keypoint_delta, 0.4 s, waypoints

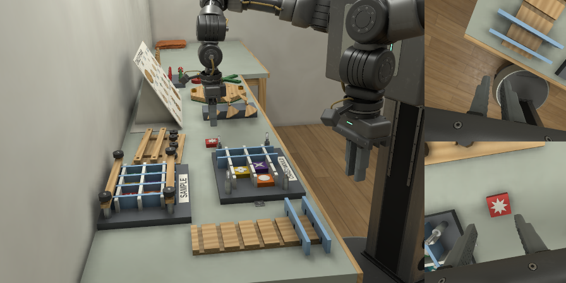R -15 450 1253, 0 100 -1, -8 1 100, 57. L 268 381 723, 0 100 0, -33 0 94, 17. Base. Camera 1304, -1 39 92, 100 4 0

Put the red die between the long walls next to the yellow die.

R497577508498501501498499501 L500500499
